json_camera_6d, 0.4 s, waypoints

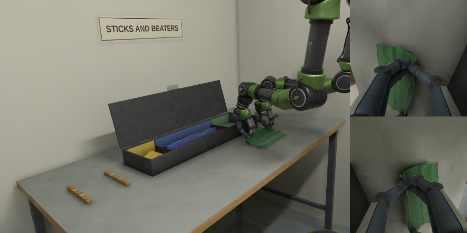R 513 53 1538, 27 96 2, 64 -16 -76, 0, tips 0 -7 145, 12 4 146, -12 4 147. L 371 96 1410, 27 96 2, -64 16 75, 0, tips 0 7 145, 12 -3 146, -12 -3 146. Base. Camera 1295, -8 -97 -24
{"right": {"position": [0.513, 0.053, 1.538], "rotation": [0.724, -0.219, 0.655, 0.635, -0.160, -0.756], "gripper": 0.000, "thumb": [0.000, -0.007, 0.145], "index": [0.012, 0.004, 0.146], "middle": [-0.012, 0.004, 0.147]}, "left": {"position": [0.371, 0.096, 1.410], "rotation": [-0.714, 0.218, -0.665, -0.645, 0.164, 0.746], "gripper": 0.000, "thumb": [0.000, 0.007, 0.145], "index": [0.012, -0.003, 0.146], "middle": [-0.012, -0.003, 0.146]}, "base": [0.000, 0.000, 0.000]}

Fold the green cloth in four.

{"right": {"position": [0.505, 0.061, 1.549], "rotation": [0.723, -0.221, 0.655, 0.619, -0.214, -0.756], "gripper": 0.000, "thumb": [0.000, 0.023, 0.126], "index": [0.012, -0.017, 0.134], "middle": [-0.012, -0.020, 0.133]}, "left": {"position": [0.363, 0.105, 1.422], "rotation": [-0.714, 0.215, -0.666, -0.628, 0.223, 0.746], "gripper": 0.000, "thumb": [0.000, -0.021, 0.127], "index": [0.012, 0.018, 0.134], "middle": [-0.012, 0.018, 0.134]}, "base": [0.000, 0.000, 0.000]}
